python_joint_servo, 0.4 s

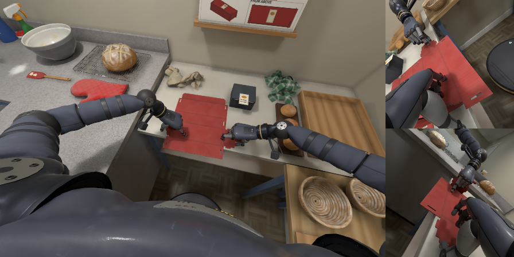R joints 53 47 -88 92 126 -38 -85, 437 -87 17, 0 33 -95, -3 95 32, 40, tips 15 9 114, 15 83 114, 6 43 74, -10 40 66, -21 39 60. L joints 43 53 -68 102 -95 56 129, 427 184 16, 0 9 -100, -3 100 9, 72, tips 15 12 123, 15 -107 123, 6 -44 74, -10 -40 66, -21 -39 59. Torso joints 780. Base. Camera 114 15 635, 49 12 -86, 23 -97 0
right.servo_j([0.928, 0.819, -1.531, 1.603, 2.204, -0.658, -1.479])
right.gripper.move(0.040)
right.move_thumb(0.015, 0.009, 0.114)
right.move_index(0.015, 0.083, 0.114)
right.move_middle(0.006, 0.043, 0.074)
right.move_ring(-0.010, 0.040, 0.066)
right.move_little(-0.021, 0.039, 0.060)
left.servo_j([0.744, 0.931, -1.189, 1.785, -1.665, 0.985, 2.244])
left.gripper.move(0.072)
left.move_thumb(0.015, 0.012, 0.123)
left.move_index(0.015, -0.107, 0.123)
left.move_middle(0.006, -0.044, 0.074)
left.move_ring(-0.010, -0.040, 0.066)
left.move_little(-0.021, -0.039, 0.059)
torso.move(0.780)
base.move(0.000, 0.000, 0.000)

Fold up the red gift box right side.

right.servo_j([0.833, 0.820, -1.419, 1.563, 2.332, -0.725, -1.626])
right.gripper.move(0.024)
right.move_thumb(0.015, 0.014, 0.113)
right.move_ring(-0.010, 0.040, 0.065)
left.servo_j([0.746, 0.924, -1.197, 1.778, -1.680, 0.992, 2.253])
left.move_thumb(0.015, 0.013, 0.123)
left.move_index(0.016, -0.111, 0.120)
left.move_middle(0.006, -0.044, 0.075)
left.move_ring(-0.010, -0.041, 0.066)
